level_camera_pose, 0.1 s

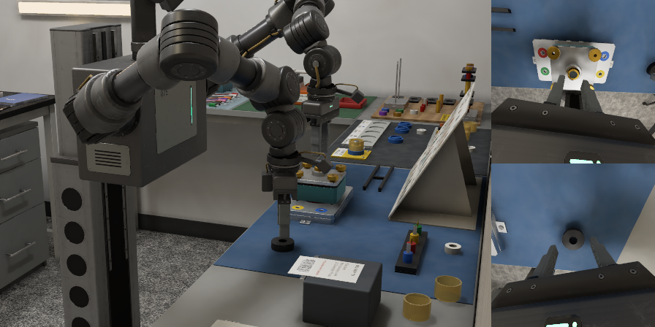R 77 516 1336, 0 100 0, 0 0 -100, 62. L 177 422 1593, 0 100 0, -50 0 -86, 32. Base. Camera 566, 0 28 96, 100 0 0
R519629584500600500500500400062 L544605648500600500450500414032 B500500500

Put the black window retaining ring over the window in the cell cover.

R519631584
